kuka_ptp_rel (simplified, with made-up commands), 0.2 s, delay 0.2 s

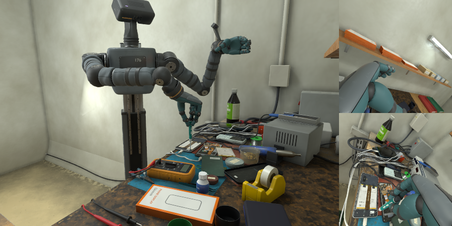R joints 79 -6 -82 56 112 -64 -57, 395 195 124, -5 12 -99, -33 93 13, 1, tips 15 38 124, 25 56 126, 6 53 125, -10 43 57, -21 42 52. L joints -28 48 87 132 88 -64 70, 322 388 411, 79 -56 -24, -61 -76 -23, 96, tips 15 12 123, 21 -106 124, 4 -106 125, -13 -107 122, -28 -104 102. Torso joints 688. Camera 1174 -46 342, -96 20 -22, 20 98 -1

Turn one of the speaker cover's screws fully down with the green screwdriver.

R: PTP_REL {A1 2.36, A2 5.94, A3 -5.84, A4 13.70, A5 -6.87, A6 13.03, A7 21.30}
R: GRIP(0.0)
R: SET_middle({middle_x -0.3, middle_y -1.6, middle_z -0.9})
R: SET_ring({ring_x 0.1, ring_y 0.9, ring_z -0.7})
L: PTP_REL {A1 -0.01, A2 -0.11, A3 -0.05, A4 0.07, A5 -0.02, A6 0.05, A7 -0.05}
